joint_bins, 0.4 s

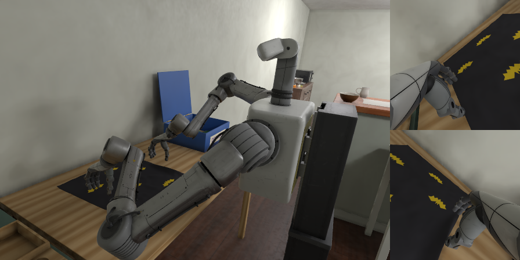R joints 89 57 -117 114 33 -47 104, 657 -184 851, -2 0 -100, 100 7 -2, 69, tips 12 8 134, 25 94 135, 6 94 135, -11 95 131. L joints 34 39 -38 113 26 -86 50, 651 203 852, -3 0 -100, -100 6 3, 70, tips 12 -8 134, 25 -94 136, 7 -94 136, -11 -95 131. Torso joints 692. Base. Camera -94 855 1426, 44 -84 -31, -87 -49 7

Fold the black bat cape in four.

107 118 129 115 101 124 149 170 128 128 128 128 128 128 128 128 128 128 128 128 115 122 120 116 107 147 133 173 128 128 128 128 128 128 128 128 128 128 128 128 129 128 128 128
